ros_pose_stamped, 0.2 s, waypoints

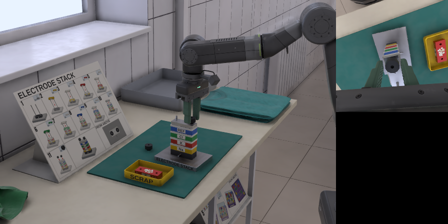R 597 -71 161, 0 0 -100, 52 85 0, 33. Camera 446 1399 739, 14 -92 -35, -99 -15 0
pose: {position: {x: 0.5975, y: -0.0714, z: 0.1612}, orientation: {x: 0.272, y: 0.962, z: 0.000, w: 0.002}}
gripper: {position: 0.0334}

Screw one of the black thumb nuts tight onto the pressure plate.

pose: {position: {x: 0.5975, y: -0.0715, z: 0.1605}, orientation: {x: 0.272, y: 0.962, z: -0.001, w: 0.001}}
gripper: {position: 0.0274}
